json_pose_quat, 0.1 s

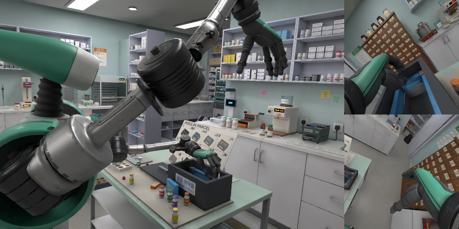R 568 -135 556, 0 0 -100, 100 0 0, 96, tips 15 -12 123, 21 106 124, 4 106 125, -13 107 122, -28 104 102. L 623 132 128, 17 -59 -79, -21 76 -61, 19, tips 15 -30 124, 23 -64 125, 7 -64 125, -10 -40 61, -22 -40 55. Base. Camera 96 -665 523, 38 91 -15, 93 -38 4
{"right": {"position": [0.568, -0.135, 0.556], "rotation": [0.002, -0.706, -0.708, 0.002], "gripper": 0.096, "thumb": [0.015, -0.012, 0.123], "index": [0.021, 0.106, 0.124], "middle": [0.004, 0.106, 0.125], "ring": [-0.013, 0.107, 0.122], "little": [-0.028, 0.104, 0.102]}, "left": {"position": [0.623, 0.132, 0.128], "rotation": [0.045, -0.126, 0.938, -0.320], "gripper": 0.019, "thumb": [0.015, -0.030, 0.124], "index": [0.023, -0.064, 0.125], "middle": [0.007, -0.064, 0.125], "ring": [-0.010, -0.040, 0.061], "little": [-0.022, -0.040, 0.055]}, "base": [0.000, 0.000, 0.000]}

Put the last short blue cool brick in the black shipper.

{"left": {"position": [0.622, 0.136, 0.150], "rotation": [0.038, -0.128, 0.952, -0.276], "gripper": 0.020, "ring": [-0.010, -0.040, 0.063], "little": [-0.021, -0.038, 0.058]}}
